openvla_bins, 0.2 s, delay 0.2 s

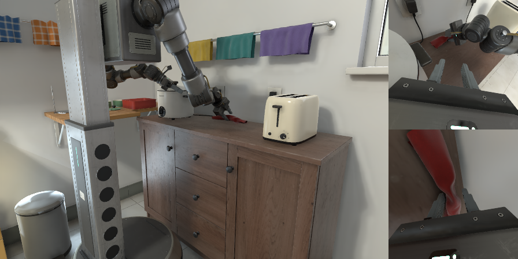R 215 -87 1452, 55 55 63, 48 -82 30, 43. L -82 -231 1399, 84 53 8, -6 23 -97, 40. Base. Camera 1080, -1 -97 -23

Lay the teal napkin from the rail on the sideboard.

123 123 122 127 128 129 99 128 128 128 128 128 128 93 128 128 128
